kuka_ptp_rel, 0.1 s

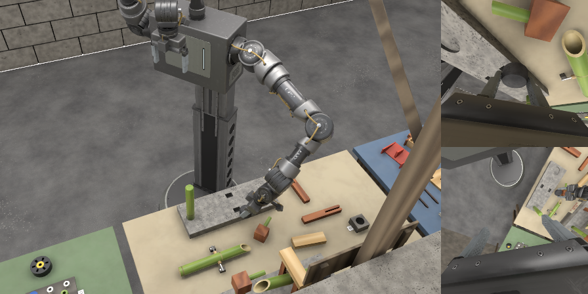R joints 152 -1 -97 104 -57 57 -150, 314 43 654, 0 0 -100, 0 100 0, 110. L joints 52 67 -90 91 -47 9 17, 385 422 105, -2 -42 -91, 100 -4 0, 53. Torso joints 930. Base. Camera 1353 769 1551, -62 -31 -72, -47 88 3

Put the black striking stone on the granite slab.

L: PTP_REL {A1 -2.60, A2 2.69, A3 -0.56, A4 3.50, A5 2.26, A6 -1.38, A7 -1.73}
L: GRIP(39.8)
